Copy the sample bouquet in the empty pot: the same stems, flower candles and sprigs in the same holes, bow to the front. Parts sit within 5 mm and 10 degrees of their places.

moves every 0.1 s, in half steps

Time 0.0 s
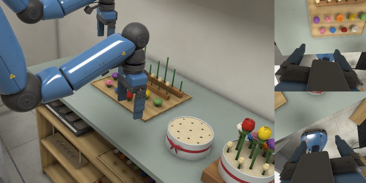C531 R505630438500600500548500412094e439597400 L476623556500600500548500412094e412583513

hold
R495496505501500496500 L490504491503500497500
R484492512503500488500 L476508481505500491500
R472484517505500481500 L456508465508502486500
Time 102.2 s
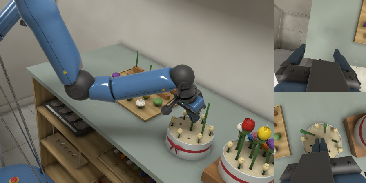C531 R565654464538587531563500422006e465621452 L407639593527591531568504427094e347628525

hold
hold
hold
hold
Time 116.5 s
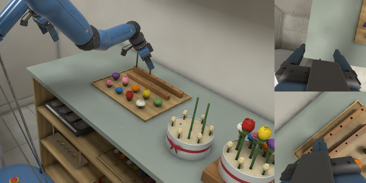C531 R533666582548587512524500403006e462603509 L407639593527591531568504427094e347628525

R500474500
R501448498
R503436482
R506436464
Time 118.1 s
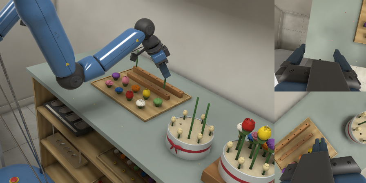C531 R544642516548587512524500403006e453623470 L408638593527591531568504427094e347628525

R517490393
R517490393
R515492394
R515494394
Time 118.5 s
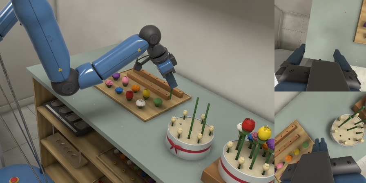C531 R548640493548587512524501403006e452625463 L407639593527591531568504427094e347628525

R517498393500500500500
R517504393
R516516398
R515526409
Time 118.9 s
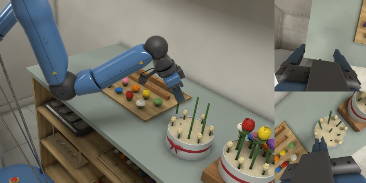C531 R551641470548587513524501403006e451625457 L407638593527591531568504427094e347628525

R509536436
R505538468
R501524490
hold
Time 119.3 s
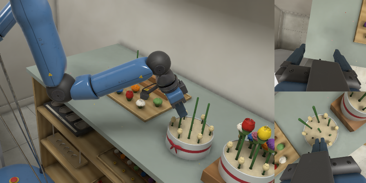C531 R553648460548587513524501403006e450626455 L408638593527591531568504427094e347628525

R499500502
hold
R500502500
R502508501
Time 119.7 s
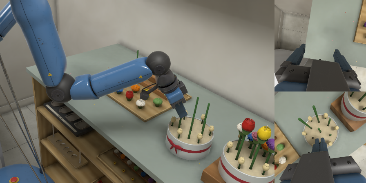C531 R553648461548587512524500403006e450626455 L407638593527591531568504427094e347628525

R502516501
R500518500
R500518500
R500522500
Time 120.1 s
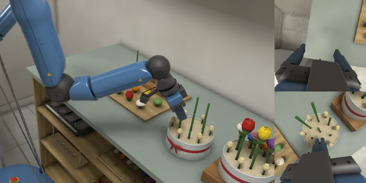C531 R553652461548587512524501403006e449626455 L408639593527591531568504427094e347628525

R500528500
R500536500
R500536500
R500532500
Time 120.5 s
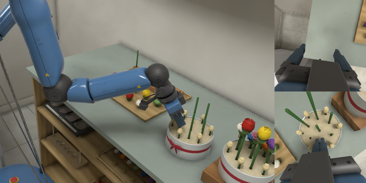C531 R553659461548587512524501403006e447626455 L408639593527591531568504427094e347628525

R500524500
R500514500
hold
hold
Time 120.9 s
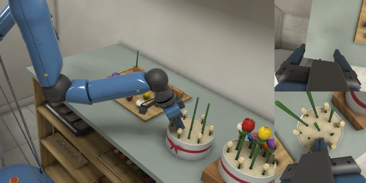C531 R553663461548587512524501403006e446626455 L407638593527591531568504427094e347628525

R500502500499500502510
hold
hold
hold
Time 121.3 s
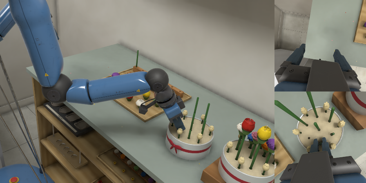C531 R553663461548587512524500403016e447626455 L407639593527591531568504427094e347628525

hold
R500498500
hold
hold
hold
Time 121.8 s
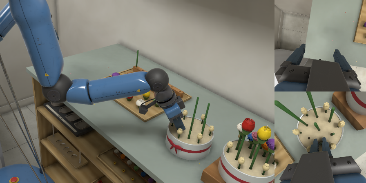C531 R553663461548587512524500403016e447626455 L407638593527591531568504427094e347628525

R500474500
R498450501
R488446515
R474454534500500500540
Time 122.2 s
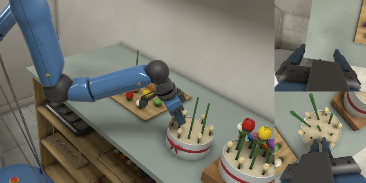C531 R552655462548587512524500403016e447626455 L408638593527591531568504427094e347628525

R455472558500502500540
R439492577500502500540
R433504583500502500540
R433510585500502500529
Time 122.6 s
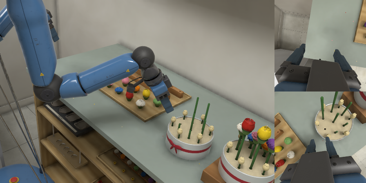C531 R540652477548587511522500403042e438628457 L407639593527591531568504427094e347628525

R435516586500502500500
R435518584501502498500
R435520584502502501500
R433520583502502501500
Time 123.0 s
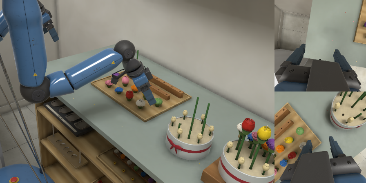C531 R525655496549587510520500402057e429628455 L407638593527591531568504427094e347628525

R433522583
R435522584500502500500
R435522584
R435522584502502501500
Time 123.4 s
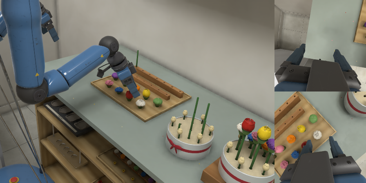C531 R511660514550586509519499402057e427628453 L407638593527591531568504427094e347628525

R435522584
R433522583501502502500
R436522582
R439520577500502500500
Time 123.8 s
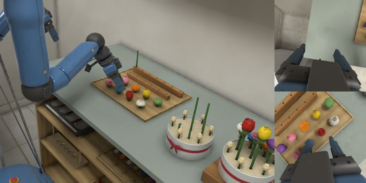C531 R496665532549587508517500401057e430628458 L407638593527591531568504427094e347628525

R451516563
R467512545
R483506522501500502500
R494500507
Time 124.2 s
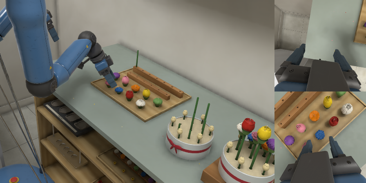C531 R488668542550586508516500401057e432628463 L407639593527591531568504427094e347628525

hold
hold
hold
hold
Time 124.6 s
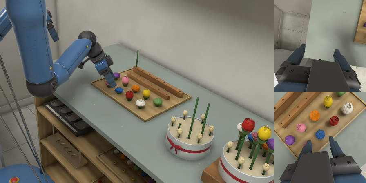C531 R488668542549587508516500401057e432628463 L407639593527591531568504427094e347628525

R510514501
R520530501
R526538503
R526540505
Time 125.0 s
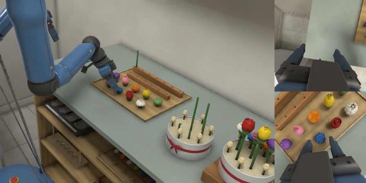C531 R492674543549587508516500401057e433628464 L407638593527591531568504427094e347628525

R524536504
R518526503
R508514500
hold
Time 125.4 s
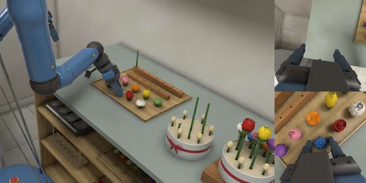C531 R496679543549587508516500401057e434627466 L408639593527591531568504427094e347628525

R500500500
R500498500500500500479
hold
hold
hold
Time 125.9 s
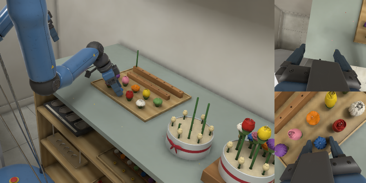C531 R496679543549587508516500401050e434627466 L407639593527591531568504427094e347628525

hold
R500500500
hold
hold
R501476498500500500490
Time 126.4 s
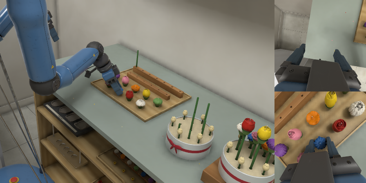C531 R495679543549587508516500401040e434627466 L407639593527591531568504427094e347628525

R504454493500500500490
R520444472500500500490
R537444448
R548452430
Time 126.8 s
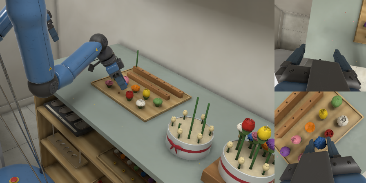C531 R501667536549587509516501401041e433628463 L407639593527591531568504427094e347628525

R555460422
R558464418498502499490
R558468416498502499490
R560470417501500498490
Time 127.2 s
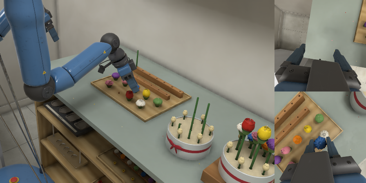C531 R514659518549587508516500401040e431628458 L407639593527591531568504427094e347628525

R558472416
R558474416
R561476415
R561476415
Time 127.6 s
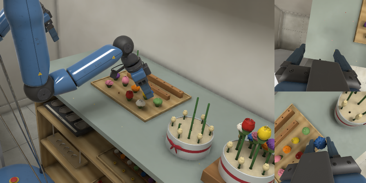C531 R527654499549587509516501401040e432628457 L407638593527591531568504427094e347628525

R559478415
R559478415
R561478415
R561482415
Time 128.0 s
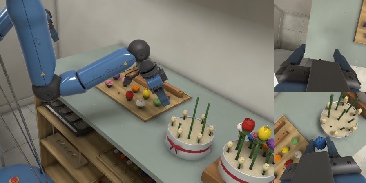C531 R541649480549587509516501401040e438628458 L407639593527591531568504427094e347628525

R559484415
R559486415
R561490415
R558500416
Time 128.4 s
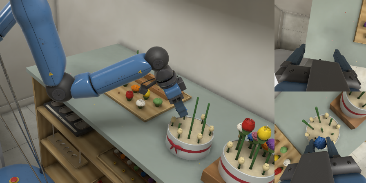C531 R554647462549587509516501401040e449626456 L407639593527591531568504427094e347628525

R552510423
R535522447
R518530474
R507522491
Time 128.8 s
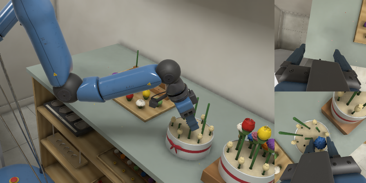C531 R561652452549587508516501401040e456624453 L408638593527591531568504427094e347628525

hold
R498500501499500502500
hold
hold
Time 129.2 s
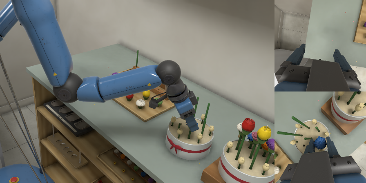C531 R561652452549587508516500401040e456624453 L407639593527591531568504427094e347628525

R500506500
R498512499
R498516499
R500516500
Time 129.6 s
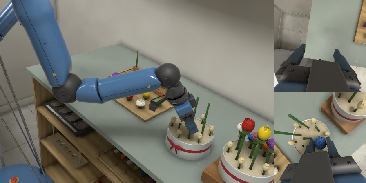C531 R561655452549587508516500401040e455624453 L407639593527591531568504427094e347628525

R500518500
R498520499
R498514499
hold
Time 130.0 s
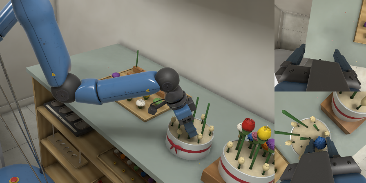C531 R561658452549587508516500401040e454625453 L407638593527591531568504427094e347628525

hold
R500502500500500500510
R500502500500500500508
hold
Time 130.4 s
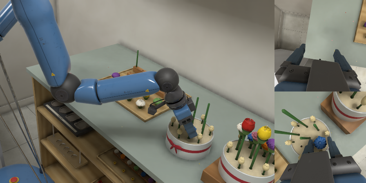C531 R560659452549587508516500401050e454625453 L407639593527591531568504427094e347628525

hold
hold
hold
hold
hold
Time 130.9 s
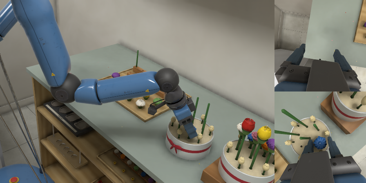C531 R561659452549587508516500401048e454625453 L407638593527591531568504427094e347628525

R502472501
R499446504500502500500
R490436520500508500500
R479442540499514498509
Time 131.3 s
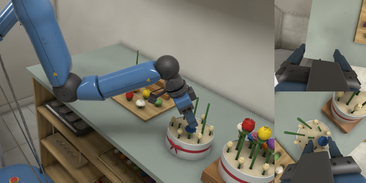C531 R559648455550587506512500401048e455624454 L408638593527591531568504427094e347628525

R467460566499518498500
R456484585501518498500
R453502595501520498500
R453514595499520498500
